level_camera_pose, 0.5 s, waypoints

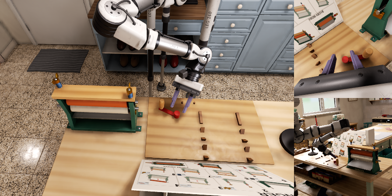R 115 630 421, -37 70 -61, -86 0 51, 44. Base. Camera 707, -2 80 60, 100 2 0
R529658355463570439414500551044 B500500500

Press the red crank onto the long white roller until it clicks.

R529666356463570439414500551044
